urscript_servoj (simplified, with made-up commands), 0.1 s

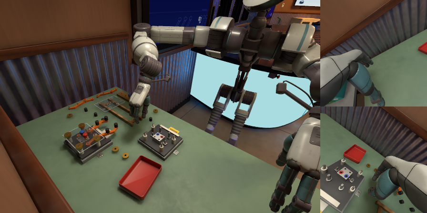R joints 111 71 -98 118 53 -58 59, 690 -324 109, 2 2 -100, 100 1 2, 14, tips 22 33 153, 23 83 155, 9 53 90. L joints 84 40 -42 102 46 -93 39, 810 219 240, 0 -1 -100, -100 0 0, 119, tips 21 14 152, 30 -130 154, 6 -130 154. Torso joints 481. Base. Camera 1167 80 600, -70 -43 -56, -55 84 4
right: servoj([1.9383, 1.2317, -1.7116, 2.0609, 0.9294, -1.0036, 1.0374])
right: rq_move(225)
right: set_thumb([0.022, 0.033, 0.153])
right: set_index([0.023, 0.083, 0.155])
right: set_middle([0.009, 0.053, 0.090])
left: servoj([1.4685, 0.7020, -0.7359, 1.7740, 0.7961, -1.6160, 0.6874])
left: rq_move(0)
left: set_thumb([0.021, 0.014, 0.152])
left: set_index([0.030, -0.130, 0.154])
left: set_middle([0.006, -0.130, 0.154])
set_torso([0.481])
set_base([0.000, 0.000, 0.0000])

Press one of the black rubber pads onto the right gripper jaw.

right: servoj([1.9224, 1.2977, -1.6874, 2.0029, 0.9602, -0.9902, 0.9827])
right: rq_move(224)
right: set_thumb([0.022, 0.034, 0.153])
right: set_index([0.023, 0.082, 0.155])
right: set_middle([0.009, 0.054, 0.092])
left: servoj([1.4703, 0.7013, -0.7362, 1.7738, 0.7958, -1.6176, 0.6874])
